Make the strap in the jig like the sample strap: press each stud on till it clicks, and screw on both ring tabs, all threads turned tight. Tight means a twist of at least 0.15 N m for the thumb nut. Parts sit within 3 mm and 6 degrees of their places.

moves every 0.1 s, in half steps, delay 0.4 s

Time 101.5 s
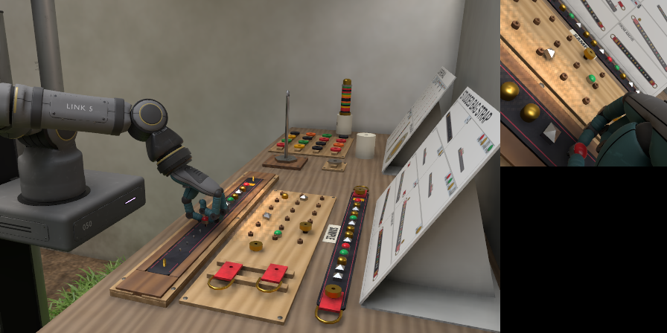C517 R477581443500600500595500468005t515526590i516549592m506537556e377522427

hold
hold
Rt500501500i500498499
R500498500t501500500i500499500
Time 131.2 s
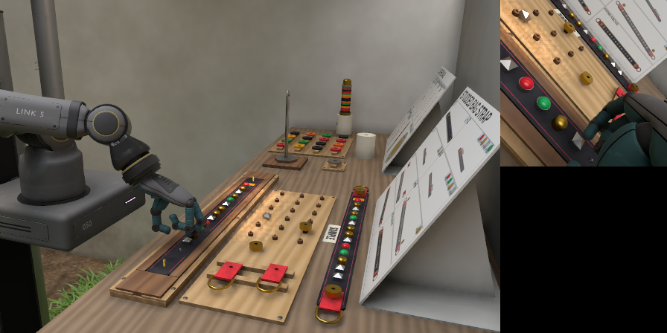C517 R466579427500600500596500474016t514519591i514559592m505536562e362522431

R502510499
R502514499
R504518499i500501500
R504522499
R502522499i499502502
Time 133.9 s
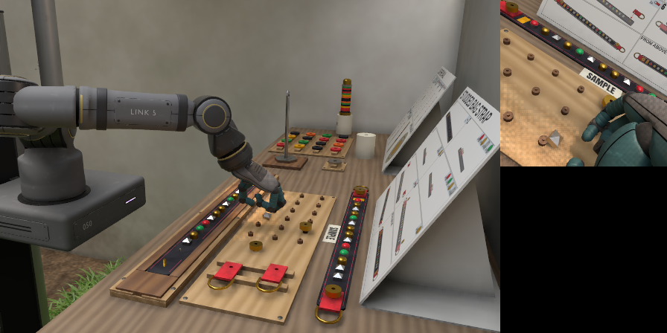C517 R503578455492593536593520469012t514522591i515556591m505536562e405525427

hold
hold
hold
R498512505
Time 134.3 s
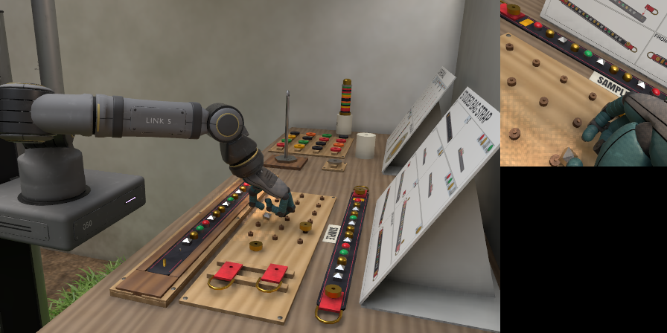C517 R506581458492592539593521469012t514522591i515556591m505536562e409527427

R496522508498500501500
R497524510
R498516507
hold
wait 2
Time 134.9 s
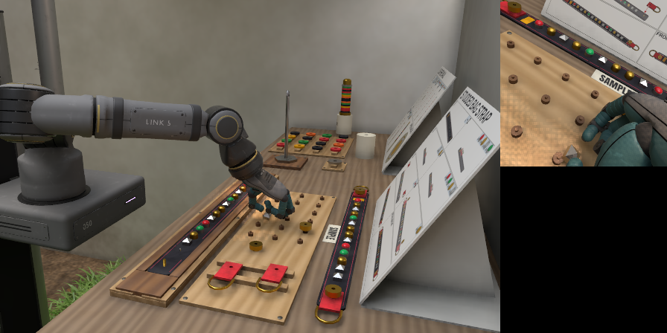C517 R506583458492592539592521469012t514522591i515556591m505536562e409527427

R500502500t500505500i500496501
hold
Ri500496501
Ri500495500
Rt500502500i500495500
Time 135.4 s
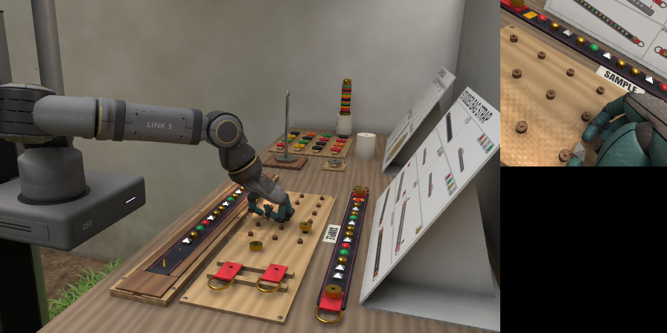C517 R506585459492592538593521468011t514522591i515556591m505536562e409527427

Ri500499500
Rt500499499i500499499
Rt501502498i501497498m500500498
Rt501504497i501495497m500500497
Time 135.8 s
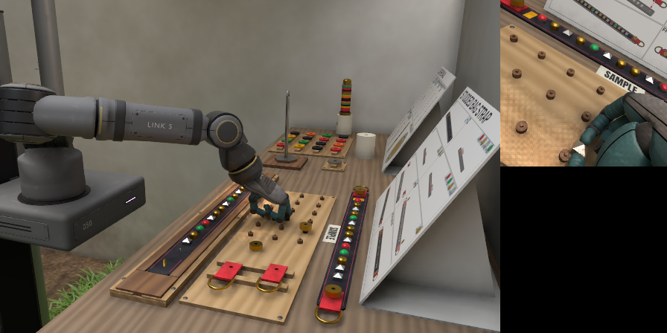C517 R506585459492592538593521468004t514527591i515551592m505536562e409527427

hold
Rt500505498m500500497
Rt500502499i500497500
Ri500498500m500500497
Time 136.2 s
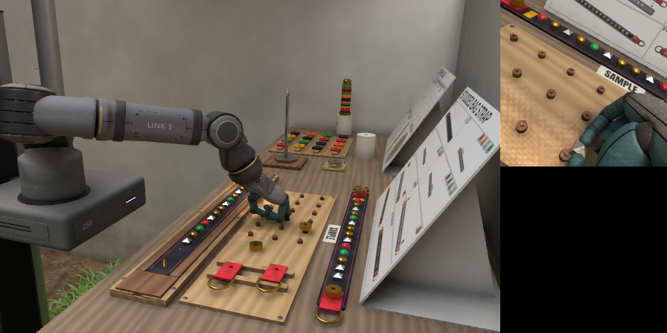C517 R506585459492592538592521469004t514526590i515550591m505536562e409527427

hold
R501496497
R500488494
R495476487
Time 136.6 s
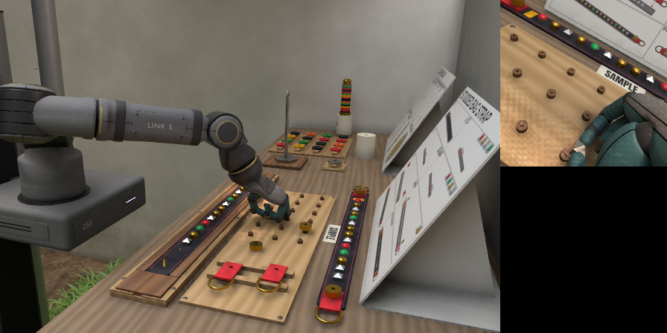C517 R506585459492592538593521469003t515527590i515549591m506536558e409527427

R487462475496500499500
R467462456490498497500e457482492
R446472437483498495500e432480488
R428488422479498495500e412484487
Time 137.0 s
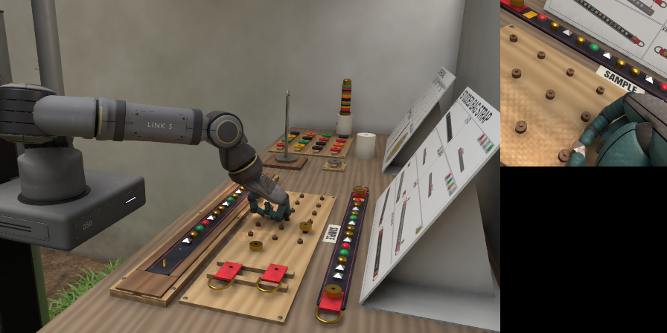C517 R506585459492592538593521469003t515527590i515549591m506536556e409527427

R420496414476498494500e403484490
R418498413475498494500t500503499i500496499e402490494
R418498413475498494500i500497499m500501500
R418498412475498496500
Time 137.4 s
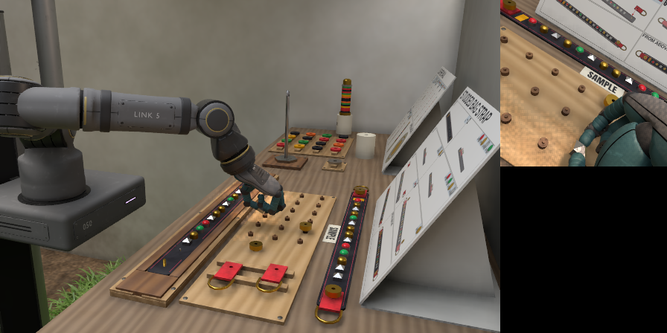C517 R501579453493594534593518468003t515527590i515549591m506536556e403524426

R418500412475496496500
R422500417475498496500
R428502424477498495500e419504518
R443504442482498496500
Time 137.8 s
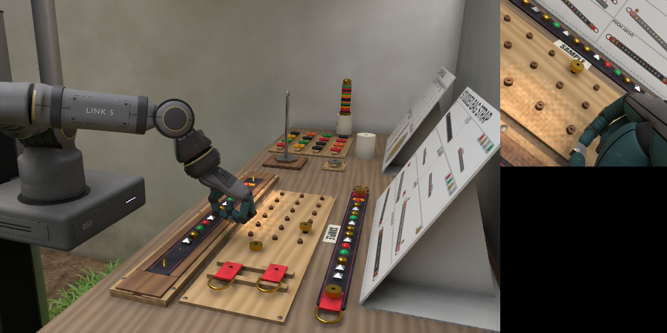C517 R487578438497598520594510467003t515527590i515549592m506537556e386522425

R462510460
R482510479
R493508492498500501500
hold
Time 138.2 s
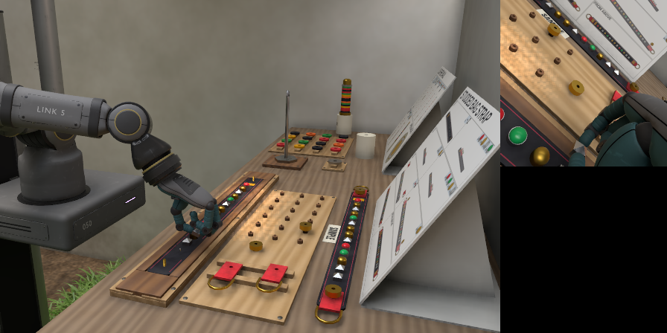C517 R473579423499600505594503467004t515527590i515549592m506537556e371521429

hold
hold
R518500502
R538498506
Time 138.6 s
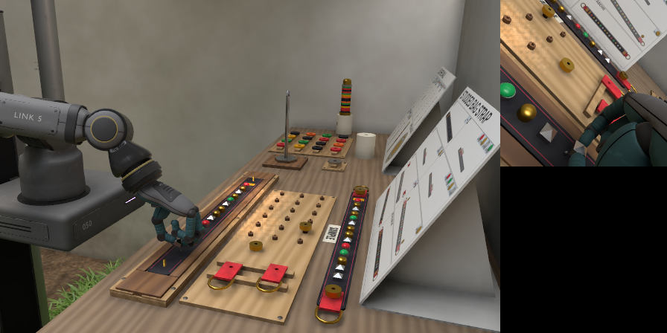C517 R468580418500600501595500468004t515527590i515549592m506537556e365522430

R567498510
R588500513e586500480
R592506514e591506480
R583514513i501496498e582512486
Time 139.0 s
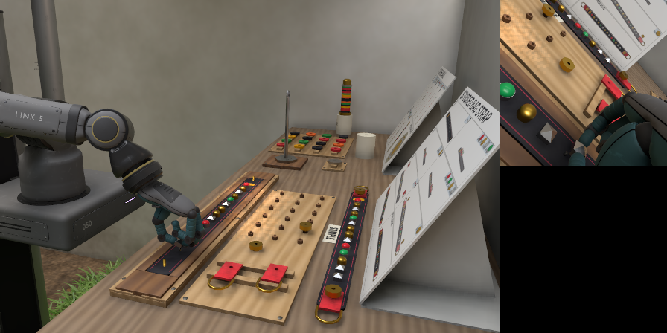C517 R469580418500600500595500468004t515527590i515549592m506537556e366522430

R556522510t501504499m500500499
R529526504t501505499i501495498m500500498
R509524501t501504499i501496498
R500520500t500502500i500498499
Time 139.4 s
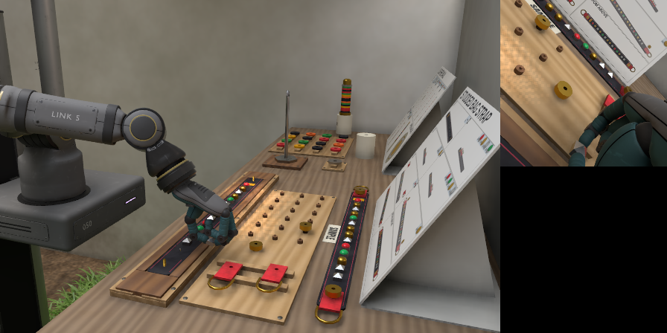C517 R483581420500600501595501468004t515527590i515549592m506537556e378522426

Rt500502499m500500501
hold
Rt500504498i500497499
hold
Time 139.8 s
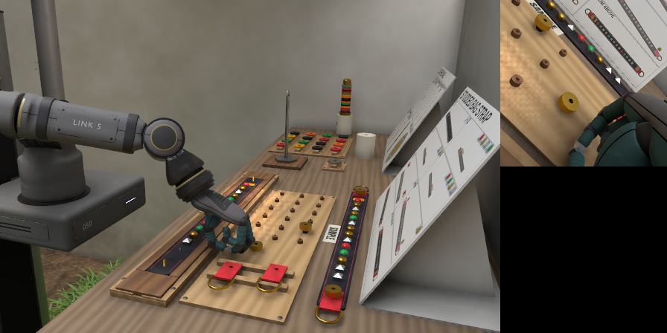C517 R489585421500600500595500468003t515527590i516548592m506537554e386524425

Rt500505499m500500499
Rt500504499
Rt500501500i500499500
Rt500499500i500501500m500500501
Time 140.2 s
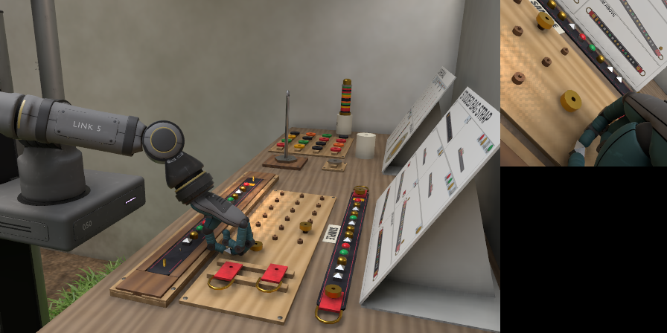C517 R489585421500600500595500468003t515527590i515548591m506537555e386524425

Rt500498500m500500501
Ri500502500
Rt500497500i500503500
Rt500494500i499508500m500500501
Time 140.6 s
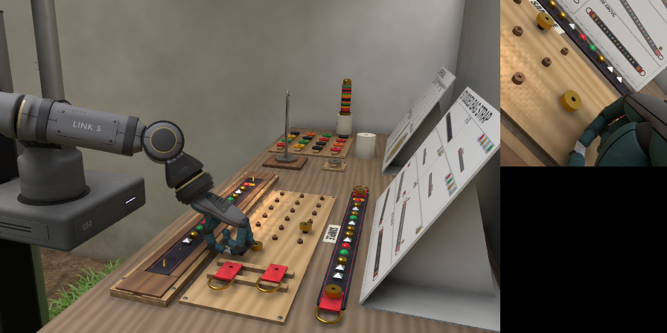C517 R489585421500600500595500468004t515526591i515548591m506537554e386524425

Rt499492501i498509501m500499504
R500502500t499490502i499507501m500500505
Rt499490501m500500505
Rt500490501
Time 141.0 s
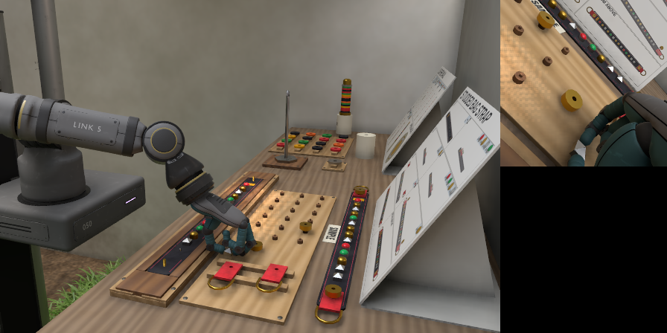C517 R489585421500600500595500468007t514525590i515551591m506537555e386524425

R496500499t500490501m500500502
R494494500t500490501
R494482500
R494472500t500490500
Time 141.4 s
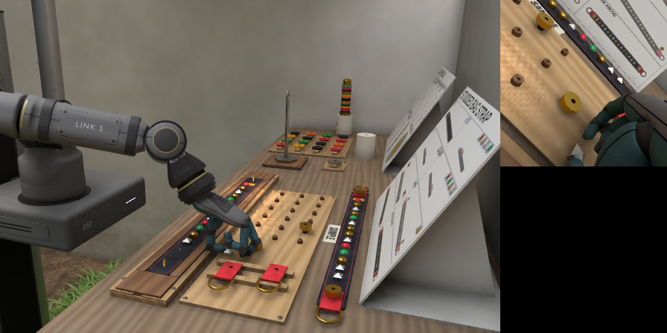C517 R489585421500600500595500468014t514522590i514559591m506537561e386524425

R496476501t500493501
R500486500t500504500
Rt500508500
hold
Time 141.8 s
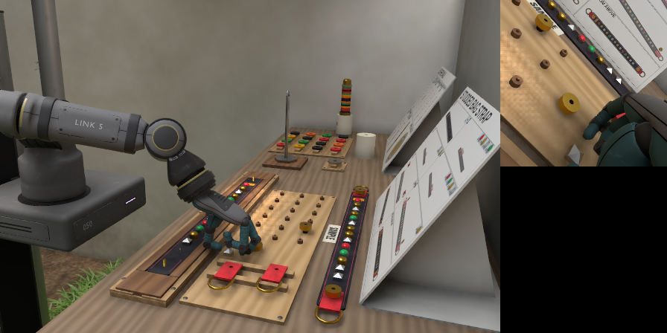C517 R489584421500600500595501468021t514515590i514559591m506537562e386524425

hold
R500488500
R499474503
R493450511e489484506
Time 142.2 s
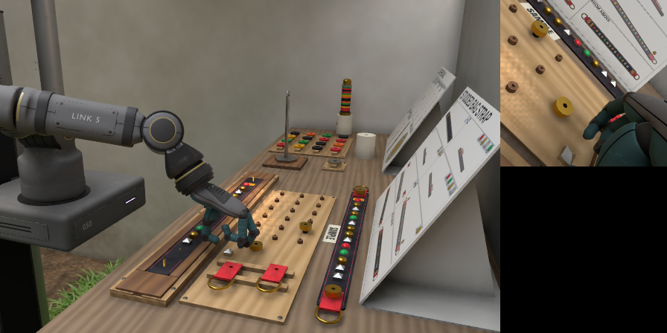C517 R488581421500600500595500468018t514517591i514559591m506537562e385522425

R484436527e484476510
R470432553e467466516
R455440577e459462521
R444450594e451462524
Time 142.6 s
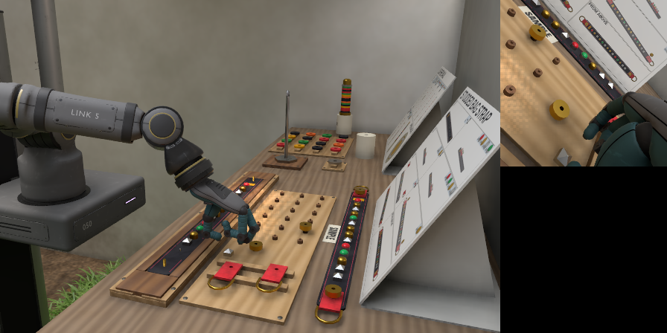C517 R488579421500600500595500468016t514519590i514559591m506537562e385521426

R440456600e452466526
R444460592e457470524
R450466581e465478521
R465474561
